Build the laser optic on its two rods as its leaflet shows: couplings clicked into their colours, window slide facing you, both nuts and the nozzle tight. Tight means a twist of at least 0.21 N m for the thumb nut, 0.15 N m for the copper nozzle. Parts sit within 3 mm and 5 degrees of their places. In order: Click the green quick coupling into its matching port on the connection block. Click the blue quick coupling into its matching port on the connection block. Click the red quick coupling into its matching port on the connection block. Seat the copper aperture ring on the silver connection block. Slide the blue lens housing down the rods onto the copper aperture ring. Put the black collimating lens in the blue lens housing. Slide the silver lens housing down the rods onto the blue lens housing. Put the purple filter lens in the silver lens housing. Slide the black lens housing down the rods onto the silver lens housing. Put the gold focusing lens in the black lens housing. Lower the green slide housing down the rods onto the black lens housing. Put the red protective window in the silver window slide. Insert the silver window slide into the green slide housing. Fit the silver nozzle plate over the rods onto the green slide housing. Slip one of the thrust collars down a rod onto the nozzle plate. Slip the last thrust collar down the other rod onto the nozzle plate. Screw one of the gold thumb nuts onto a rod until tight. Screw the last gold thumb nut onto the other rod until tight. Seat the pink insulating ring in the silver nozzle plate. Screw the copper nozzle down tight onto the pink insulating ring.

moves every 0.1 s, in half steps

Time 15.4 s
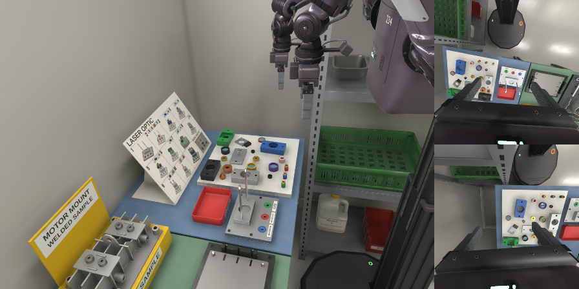C534 R550623539500600500480500402110e617532560 L547599436500600499480500402110e544494368

R503498496 L503500496
E491493
E468475
L501498497 E436449
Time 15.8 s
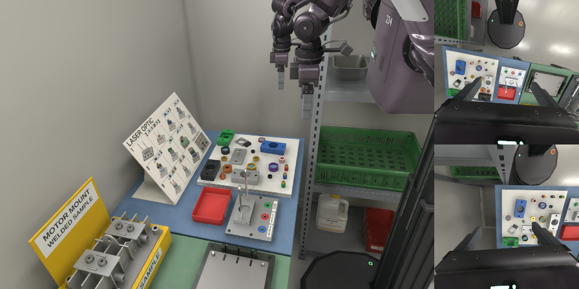C534 R550624539500600500480500402110e617532560 L547599436500600499480499402110e544494368

E403422
E377401
E362390
E361389
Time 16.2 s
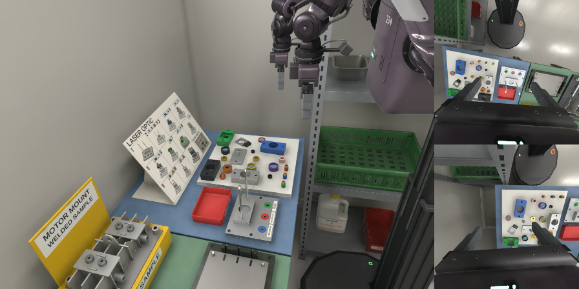C534 R550624539500600500480500402110e617532560 L547599436500600499480499402110e544494368

E373398
E397418
E432445
R502498498
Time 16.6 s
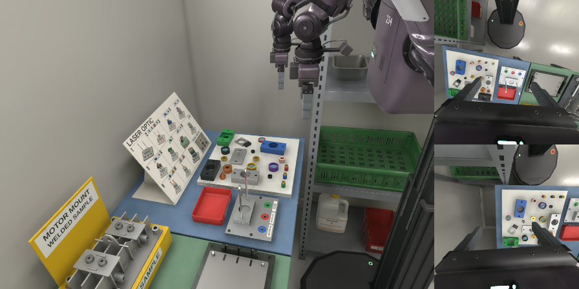C534 R550623539500600500480500402110e617532560 L547599436500600499480499402110e544494368

hold
hold
hold
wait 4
R502496502
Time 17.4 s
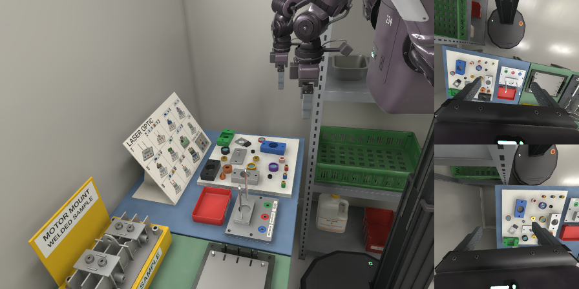C534 R550624539500600500480500402110e617532560 L547599436500600499480499402110e544494368

R502496508500498502500
R501494512502496502500e502494498
R503494518502494502500e506492498
R503492524502492502500e508492498
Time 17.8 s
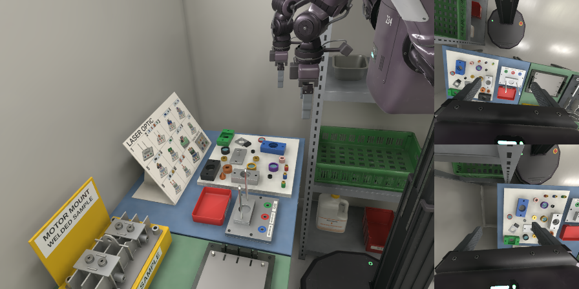C534 R550623543499600500483500401110e619532560 L547599436500600499480499402110e544494368

R502490530502490502500e510494499
R502490534500490504500e514498499
R504490536500488504500e516498499
R506490540502486504500e518500499
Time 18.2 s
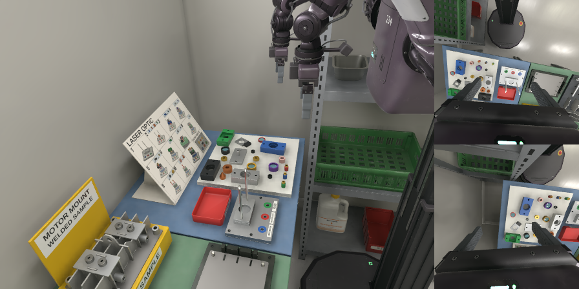C534 R550621550496600500491500400110e623532560 L547599436500600499480500402110e544494368

R507492543502486504500e520502499
R507492543500484504500e518502499
R508492541500482506500e518506499
R510496539500482506500e518510499
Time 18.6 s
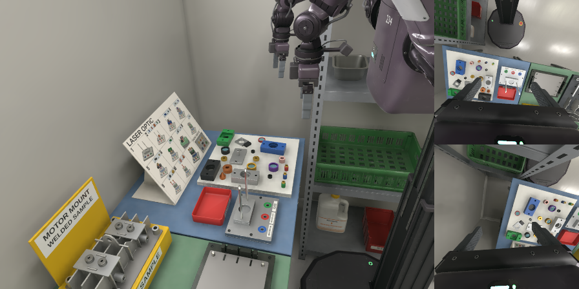C534 R551620560493600499503499400110e628533560 L547599436500600499480499402110e544494368

R510498537500480506500e516512499
R508498537500478506500e516518501
R506500532500478506500e514524503
R506502528500478506500e514526503
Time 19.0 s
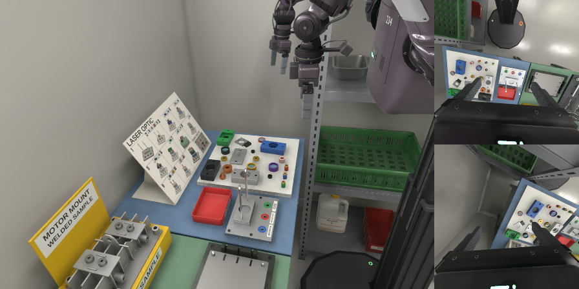C534 R552620569488599497520499402110e631536560 L547599436500600499480500402110e544494368

R504504526500476508500e510528503
R503504522500476508500e506526502
R501504520502476506500e502526504
R501506516502476506500e498526504
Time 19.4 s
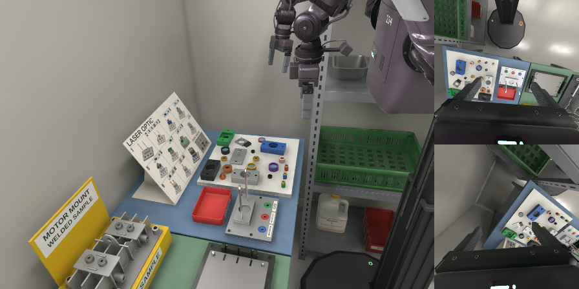C534 R552621574484599494535500406110e634540560 L547599436500600499480499402110e544494368

R499506514502478506500e498520502
R497506512502480506500e496520504
R497502512502482506500
R497500510502482504500
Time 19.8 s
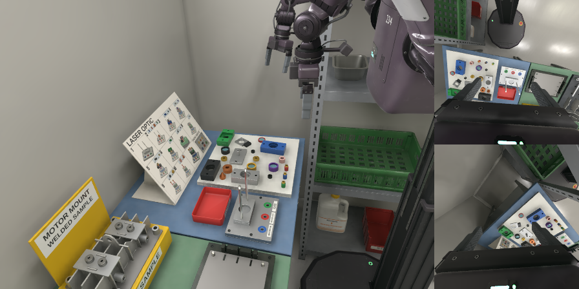C534 R551623578481598492550502414110e634544560 L547599436500600499480499402110e544494368

R502504508502484502500
R498502504502488504500
R498500504502490504500e496512504
R500500502502492502500
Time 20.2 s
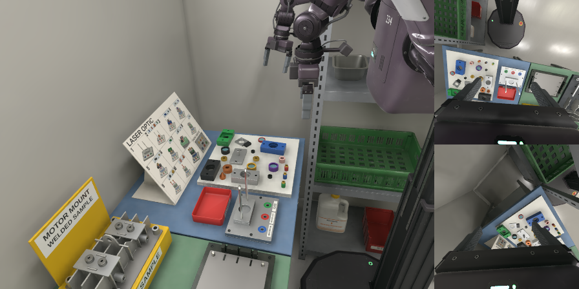C534 R550624580479597490560505420110e633545561 L547599436500600499480499402110e544494368

hold
hold
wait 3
R504496496
R504496494
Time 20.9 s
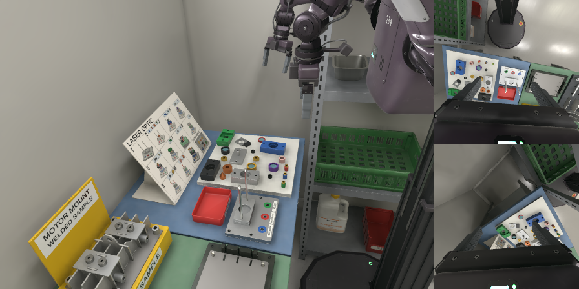C534 R550624580479597490561505421110e633545561 L547599436500600499480499402110e544494368

hold
hold
hold
R504496498
R512492499
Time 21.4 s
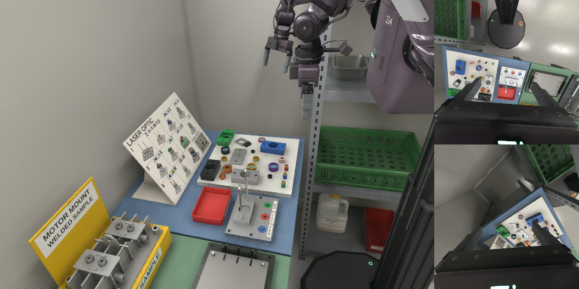C534 R551623580479597490561505421110e634545560 L547599436500600499480499402110e544494368

R524484497502498500500
R540478496504498500500e531488492
R557474493504498500500e547484485
R569472488504498500500e555482479
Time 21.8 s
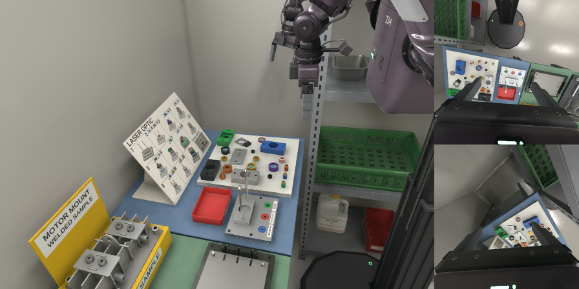C534 R560619580479598493563507422110e641541558 L547599436500600499480499402110e544494368

R581474481504498498500e564482472
R586478471e572480462
R591486458498500498500e577484455
R590490445496502500500e579492447
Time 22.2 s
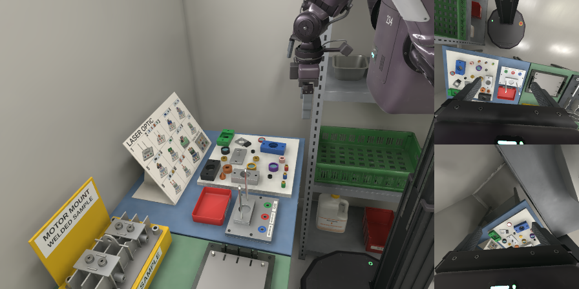C534 R577615574480598494563508423110e658537549 L547599436500600499480499402110e544494368

R582496435492502502500e578500443
R573502428490502503500e570508440
R559506425490502503500e562510442 L502500498
R545508427490502505500e549512445
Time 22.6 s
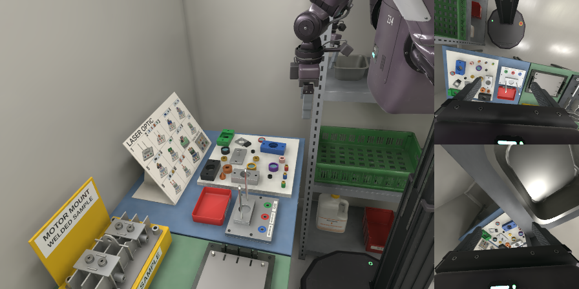C534 R593616559477597488561505421110e674538535 L547599436500600499480499402110e544494368

R532508436490502505500e539516454
R523506447492500504500e528516466
R514502465e517510479
R507502480498500502500
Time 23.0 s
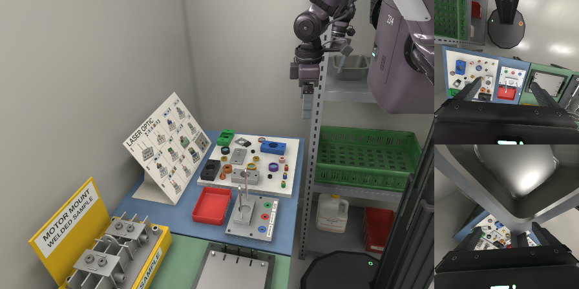C534 R598617548474595483561502420110e681541527 L547599436500600499480499402110e544494369

hold
hold
R502498498
hold
R500492498
